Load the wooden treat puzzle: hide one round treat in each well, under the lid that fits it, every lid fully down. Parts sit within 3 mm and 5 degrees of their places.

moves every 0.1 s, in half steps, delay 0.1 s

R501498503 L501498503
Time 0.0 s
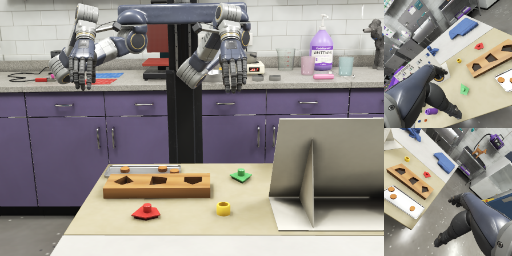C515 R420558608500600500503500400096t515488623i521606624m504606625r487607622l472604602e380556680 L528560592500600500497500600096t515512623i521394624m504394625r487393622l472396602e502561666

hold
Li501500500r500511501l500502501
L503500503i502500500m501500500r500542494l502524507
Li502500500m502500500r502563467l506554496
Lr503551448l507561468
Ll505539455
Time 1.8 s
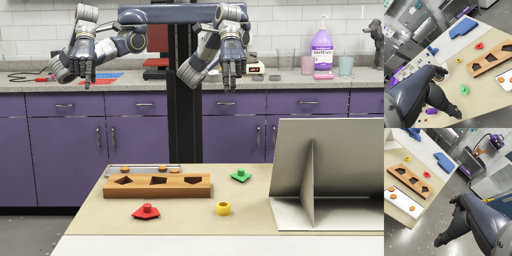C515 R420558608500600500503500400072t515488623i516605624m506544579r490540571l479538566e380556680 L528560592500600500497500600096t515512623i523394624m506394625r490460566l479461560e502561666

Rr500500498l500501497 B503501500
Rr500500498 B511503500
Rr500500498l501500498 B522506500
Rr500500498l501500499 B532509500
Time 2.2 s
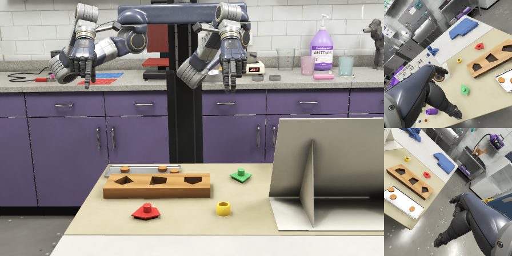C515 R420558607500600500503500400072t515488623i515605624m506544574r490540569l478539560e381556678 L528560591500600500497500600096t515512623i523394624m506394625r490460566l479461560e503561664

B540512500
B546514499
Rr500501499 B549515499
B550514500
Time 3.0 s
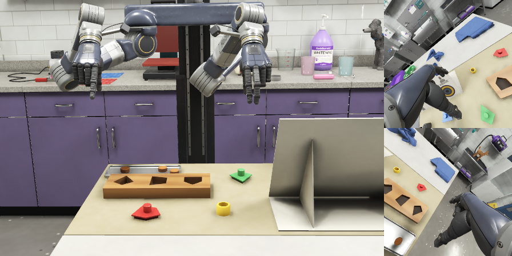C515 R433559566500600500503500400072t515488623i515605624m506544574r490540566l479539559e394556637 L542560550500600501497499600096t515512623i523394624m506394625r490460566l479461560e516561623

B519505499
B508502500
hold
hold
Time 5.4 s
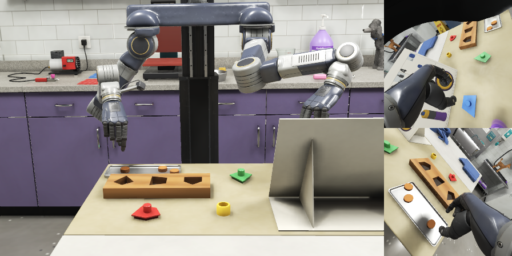C515 R445608591500600500530500404024t515517625i516568626m506543574r490540566l479539559e416596679 L588591557499600500586501552037t515479625i524428626m506427625r490460566l479461560e548553601

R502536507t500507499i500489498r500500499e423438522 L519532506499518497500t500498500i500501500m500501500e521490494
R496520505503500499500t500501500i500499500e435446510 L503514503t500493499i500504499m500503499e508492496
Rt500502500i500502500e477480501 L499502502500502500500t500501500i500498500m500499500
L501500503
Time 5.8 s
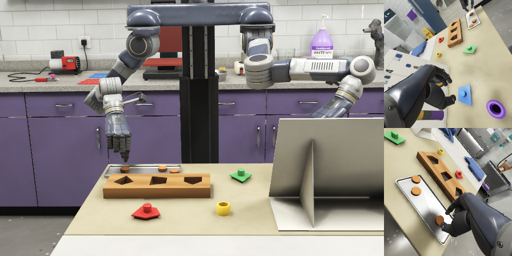C515 R446617593499600500532500405012t515526624i516561625m506543574r490540566l479539559e408588686 L593599559500600500593500537031t515476624i524430625m506430625r490460566l479461559e554551599

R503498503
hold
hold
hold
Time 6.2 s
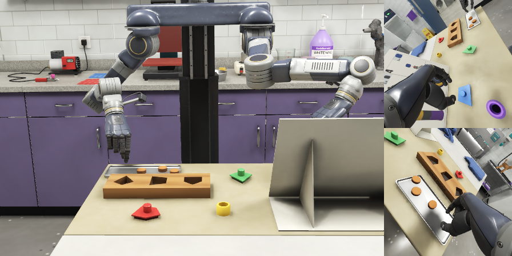C515 R446617593500600500532500405013t515527624i515566625m506544574r490540566l479539559e408588686 L594599559500600500593500537033t515477624i524429625m506429625r490460566l479461559e554551599

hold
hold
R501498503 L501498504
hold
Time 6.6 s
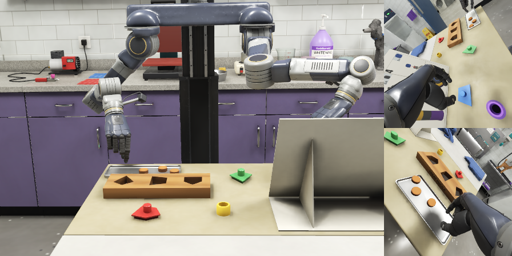C515 R446616593500600500532500405013t515527624i515566625m506544574r490540566l479539559e408588686 L593599559500600500593500537033t515477624i524429625m506429625r490460566l479461559e554551599

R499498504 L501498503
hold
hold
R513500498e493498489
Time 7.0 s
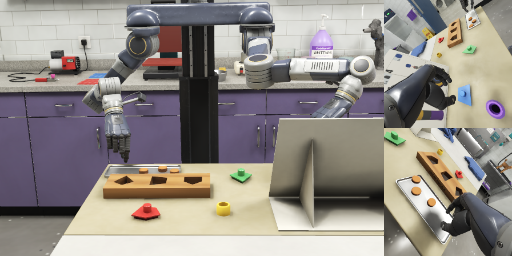C515 R446616593500600500532500405013t515527624i515566625m506544574r490540566l479539559e408588686 L594599559500600500593500537033t515477624i524429625m506429625r490460566l479461559e554551599

R525500494e487496477
R541500491e487498464
R553502488e498510455 Ll500500501
R555504487
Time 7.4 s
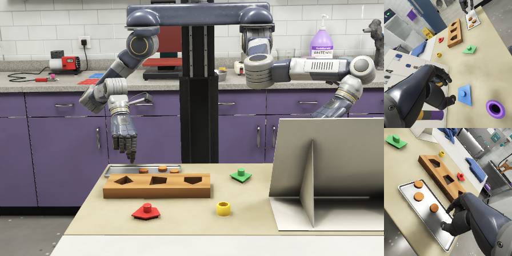C515 R454617591500600500532500405013t515527624i515566625m506544574r490540566l479539559e406588679 L594599559500600500593500537033t515477624i524429625m506429625r490460566l479461559e554551599

R548506489
R530518493
R513528498
R504526501
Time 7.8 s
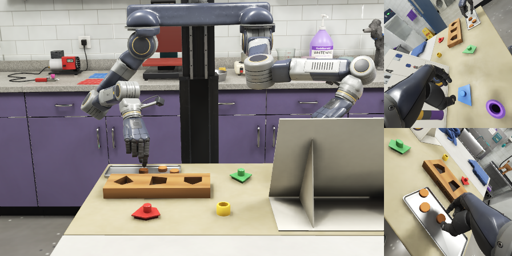C515 R461620589500600500532500405013t515527624i515566625m506544574r490540566l479539559e409591675 L594599559500600500593500537033t515477624i524429625m506429625r490460566l479461560e554551599

R499518502
R499508502
hold
hold
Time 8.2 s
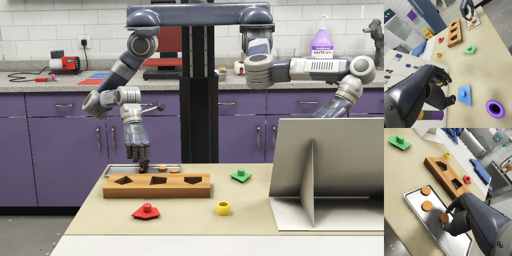C515 R461623589500600500532500405013t515527624i515566625m506544574r490540566l479539559e410592676 L594599559500600500593500537033t515477624i524429625m506429625r490460566l479461560e554551599

Rt500504500i500496500
Rt500505500i500495500
Ri500497500
Rt500506498i501494498
Rt500509498i501491498m500500498r500500498l500500498
Rt500509498i501491498m500500497r500500497
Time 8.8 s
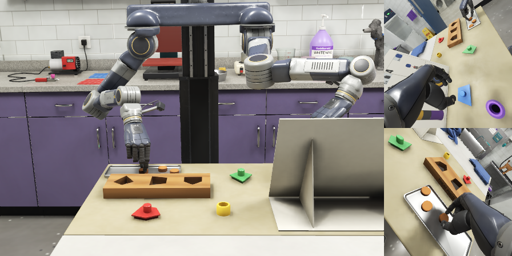C515 R461623589500600500532500405008t515531624i516563625m506543574r490540566l479539559e410592676 L594599559500600500593500537033t515477624i524429625m506429625r490460566l479461560e554551599

Rt501508498i501492498m500500497r500500497l500500497
R499498502t501509497i501491497m500500497r500500497
R499494502t501510497i501490497m500500497r500500497l501501498
R499480502t501511496i501489496m500500497l501501498
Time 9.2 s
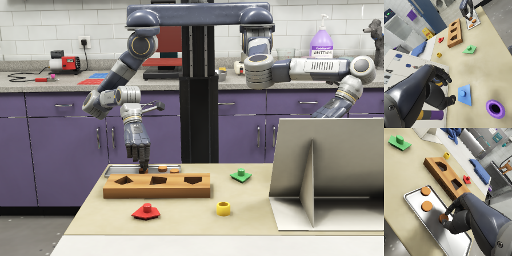C515 R461623589500600500532500405003t515534624i516560625m506544570r490540562l479539556e409592676 L594599559500600500593500537033t515477624i524429625m506429625r490460566l479461560e554551599

R505464497t501512496i502488496m500500497r500501498
R523446482500506500500t501513496m500500497r500501498l500501498
R542434463500512500500t502514496i502486495m500500497r500501498
R560448448500518500500t502513496i502488495m500500497r500501498l500501498e521500374
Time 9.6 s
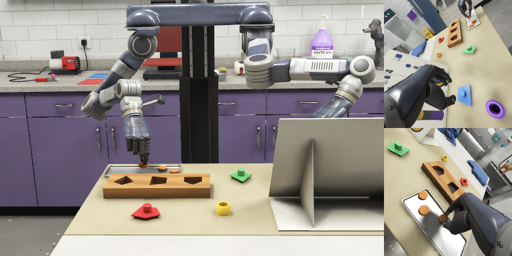C515 R464613586500600500529500404003t514534624i516559625m506544566r490541559l479541554e411593663 L593598559500600500593500537033t515477624i524429625m506429625r490460566l479461560e554551599

R572470438500520500500t502507498i501494498r500501498l500501498e519482367
R581484430497520501500t502509497i502492497m500501498r500501498e533476365
R589492424497522501500t501507498i501494498e554474371
R593498424498524499500t501509497i501492497r499501499l500500499e569472382
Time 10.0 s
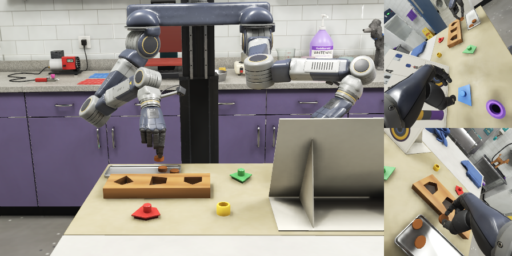C515 R477608573500600501516501401003t515533624i516559625m506544564r490542557l478542552e416590641 L594599559500600500593500537033t515477624i524429625m506429625r490460566l479461560e554551599

R590502427498522499500t501511497i501490497e574470400
R576508437498518499500t502513496i502488496e567474426
R556512453498512499500t502515495i502486495
R532518473498506499500t502516494i502484494
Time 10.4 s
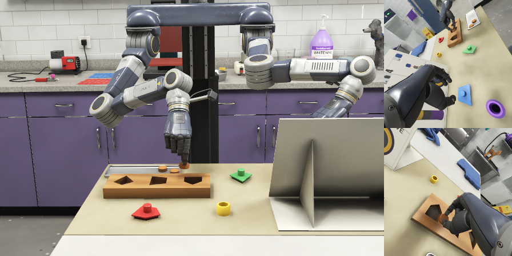C515 R498609556500600501498501400003t515534624i516560625m506545563r490543556l478542551e434583617 L594599559500600500593500537033t515477624i524429625m506429625r490460566l479461560e554551599

R511522491t502517494i502483493
R502518501t502514495i502486495r500501499
R499508504t502508497i501492497m500500499
Rt502506498i501494498
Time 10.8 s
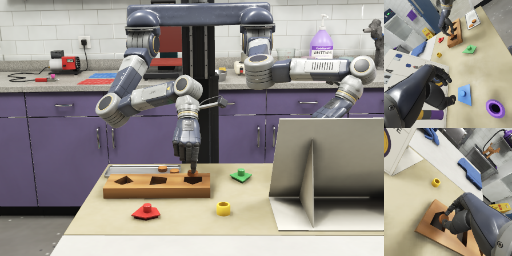C515 R501612553500600500496500400003t514534624i516560625m506545563r490543556l478542551e435584617 L594599559500600500593500537033t515477624i524429625m506429625r490460566l479461560e554551599

R499500502
hold
hold
hold
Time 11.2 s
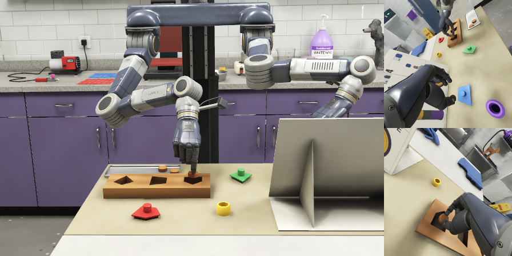C515 R501613553500600500496500400004t515533624i516560625m506545562r490543556l478542551e435584617 L594599559500600500593500537033t515477624i524429625m506429625r490460566l479461560e554551599

R499508502
R500520500
R500530500
R497534501
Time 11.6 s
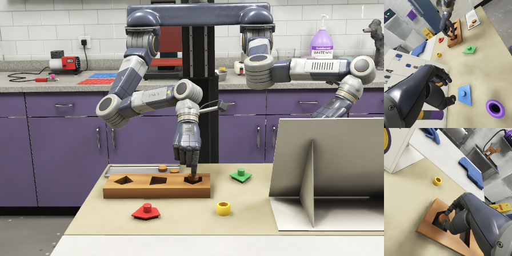C515 R501617553500600500496500400004t515533624i516560625m506545562r490543556l478542551e435585618 L594599559500600500593500537033t515477624i524429625m506429625r490460566l479461560e554551599

R499526502
R499516502
hold
hold
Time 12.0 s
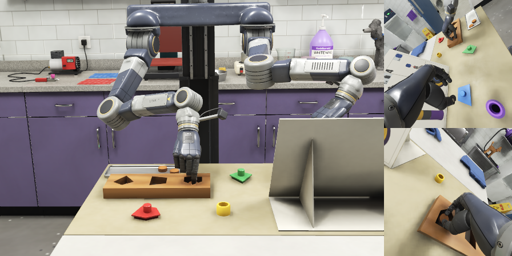C515 R501621553500600500496500400004t515533624i516560625m506545562r490543556l478542551e435587620 L594599559500600500593500537033t515477624i524429625m506429625r490460566l479461560e554551599

R499498502
hold
Rm500500501
Rt501504499i501496499m500500502r500499502l500499501
Rt501499500i500501500m500499504r500498506l501498505
Rt500496501i499504501m500499509r501496507l500499506
Rt500495501i499505501m500499506r500498507l501499507
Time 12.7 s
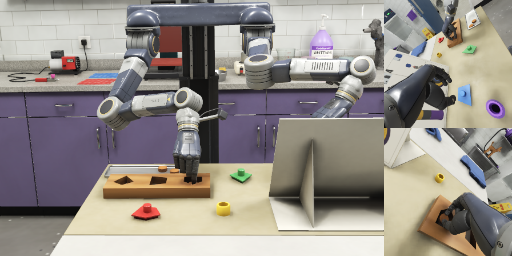C515 R501621553500600500496500400004t515533624i516560625m506544564r490542558l478541552e435587620 L594599559500600500593500537033t515477624i524429625m506429625r490460566l479461560e554551599

Rr500499505
Rt500499500i500501500m500500502r500500502l501499503
Rm500500502r500500501
R499496502m500500502
R499484502m500500502
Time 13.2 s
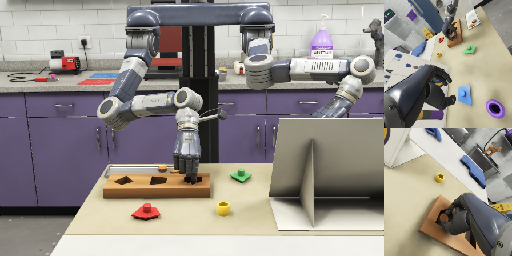C515 R501621553500600500496500400009t515530624i515564626m506543572r490540566l479539560e435587620 L594599559500600500593500537033t515477624i524429625m506429625r490460566l479461560e554551599

R499470504m500500502e496484486
R494462511
R483460524500496500500
R464470556500480500500
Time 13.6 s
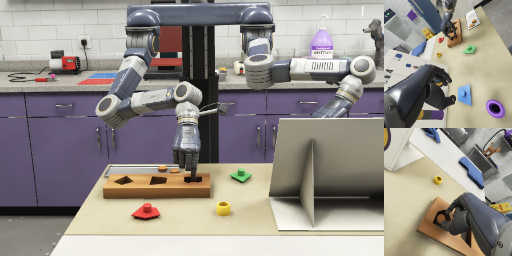C515 R500615555500600500497500400009t515530624i515564626m507543574r490540566l479539560e433585619 L594599559500600500593500537033t515477624i524429625m506429625r490460566l479461560e554551599

R448482584500462500500e431524572
R439492600500450500500e421524598
R435498605502444501500e431528618
R438502602502446501500
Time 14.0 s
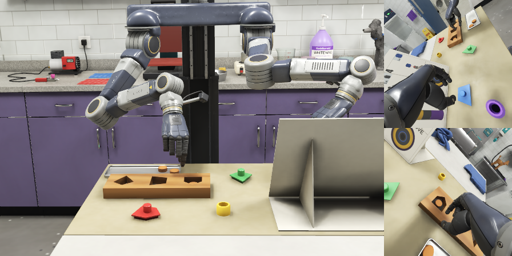C515 R488611573500600499527499404009t515530624i515564626m507543574r490540566l479539560e418591640 L594599559500600500593500537033t515477624i524429625m506429625r490460566l479461560e554551599

R445504593500450500500
R457510576502460501500
R469516555502474501500
R483522530502486501500
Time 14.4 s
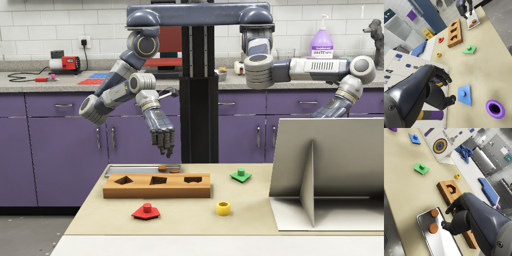C515 R477612591500600499556500417009t515530624i515564626m507543574r490540566l479539560e409591663 L594598559500600500593500537033t515477624i524429625m506429625r490460566l479461560e554551599

R494524511
R499516502
hold
hold
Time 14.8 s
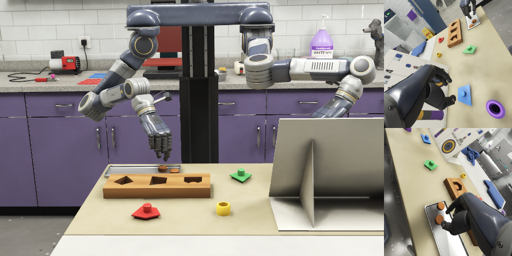C515 R476617593500600500560500420009t515530624i515564626m507543574r490540566l479539560e408591666 L594599559500600500593500537033t515477624i524429625m506429625r490460566l479461560e554551599

hold
hold
R501506503t500498500i500502500
R502516501
R502524501t500498500
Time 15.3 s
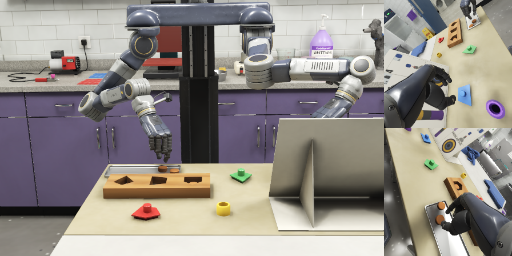C515 R476618593500600500560500420011t515528624i516566626m507543574r490540566l479539560e409591666 L594599559500600500593500537033t515477624i524429625m506429625r490460566l479461560e554551599

R499528502
R499522502
R499514502
hold
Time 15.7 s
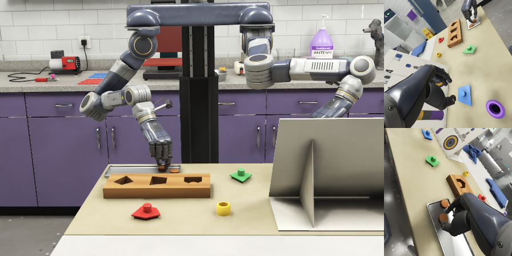C515 R476623593500600500559500420012t515527624i516566626m507543574r490540566l479539560e409592668 L594599559500600500593500537033t515477624i524429625m506429625r490460566l479461560e554551599

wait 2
Ri500494500
hold
Ri500493500
Rt501508498i501493497l500500499
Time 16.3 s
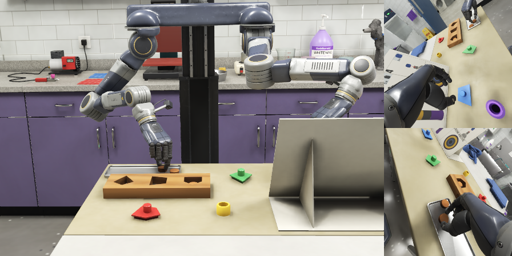C515 R476623593500600500559500420011t515527624i515563626m507543574r490540566l479539560e409592669 L594599559500600500593500537033t515477624i524429625m506429625r490460566l479461560e554551599

Rt501509498m500500498r500501498l500500498
Rt501510498i501494497m500500497
Rt500508499i501494499m500500497r500500497l501500498
R499496502t500509498i501493498m500500497r500500497l501501498
